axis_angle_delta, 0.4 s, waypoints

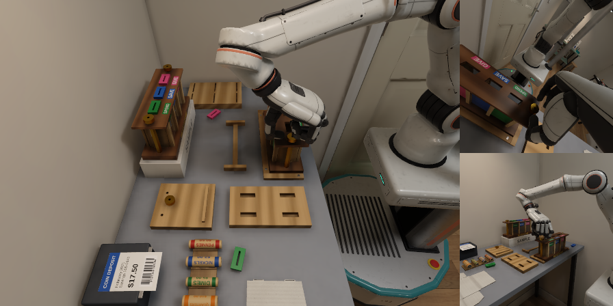R 503 143 143, -3 1 -100, -99 -11 3, 25, tips 23 34 155, 24 99 156, 9 61 104, -14 58 89, -31 56 82. Base. Camera 610 644 620, 9 -67 -73, -100 -10 -3

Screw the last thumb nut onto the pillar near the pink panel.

position: 1.9 0.7 1.5; rotation: -0.02 -0.01 1.00 32.1; gripper: 2.5; thumb: 0.0 0.0 0.0; index: 0.0 0.1 0.0; middle: 0.0 0.0 0.0; ring: 0.0 0.0 0.3; little: 0.1 0.0 0.2
base: -0.1 0.0 0.0
